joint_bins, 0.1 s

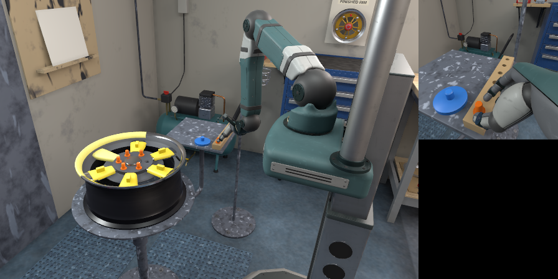R joints 43 62 126 -59 54, 442 -305 50, 64 8 -77, 12 -99 0, 14, tips 15 26 124, 15 67 126, 6 43 74. Torso joints 725. Base. Camera 1 873 698, 34 -82 -46, -92 -40 2

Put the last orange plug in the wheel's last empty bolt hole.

128 128 127 128 128 36 128 128 128 128 128 128 128 128 128 128 128 128 128
